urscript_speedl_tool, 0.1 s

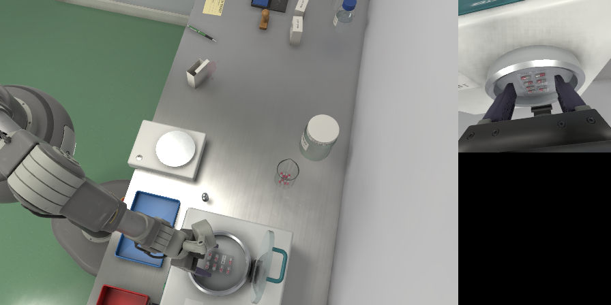R -47 1155 178, 53 84 -12, 23 -1 97, 69. Camera 1319, 1 92 40, 100 -1 0

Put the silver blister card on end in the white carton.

speedl(in_tool([0.005, -0.001, 0.023, 0.00, 0.00, 0.00]), a=5)
rq_move(68)
